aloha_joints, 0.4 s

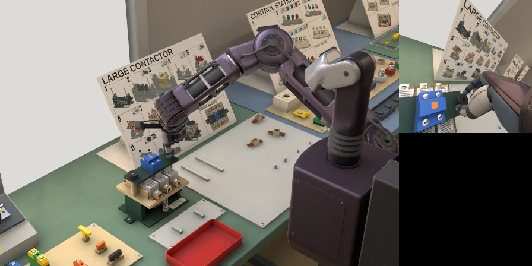R joints 125 2 -129 90 95 -77 122, 539 -9 134, 0 0 -100, 71 -71 0, 11, tips 12 23 105, 13 58 105, 5 36 63, -9 34 55, -18 33 50. Torso joints 607. Base. Camera -394 896 979, 58 -63 -52, -74 -67 -1
[2.178, 0.039, -2.250, 1.564, 1.660, -1.339, 2.135, 0.14, 0.012, 0.023, 0.105, 0.013, 0.058, 0.105, 0.005, 0.036, 0.063, -0.009, 0.034, 0.055, -0.018, 0.033, 0.050, 0.607, 0.000, 0.000, 0.000]

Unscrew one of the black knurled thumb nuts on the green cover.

[2.175, 0.037, -2.248, 1.551, 1.674, -1.348, 2.137, 0.00, 0.013, 0.039, 0.099, 0.015, 0.040, 0.100, 0.005, 0.036, 0.058, -0.009, 0.034, 0.052, -0.017, 0.033, 0.047, 0.607, 0.000, 0.000, 0.000]
